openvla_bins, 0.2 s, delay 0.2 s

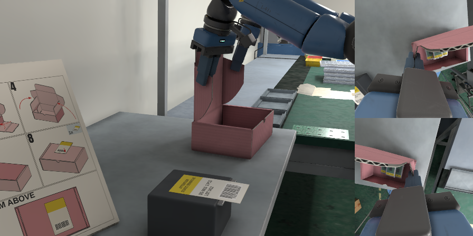R 170 -151 1261, -31 92 23, -1 -25 97, 2. L 65 -95 1046, -20 86 46, 78 -15 61, 6. Base. Camera 358, 2 -97 -25

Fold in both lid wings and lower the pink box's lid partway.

130 131 122 130 159 146 9 135 129 130 134 92 127 11 128 128 128
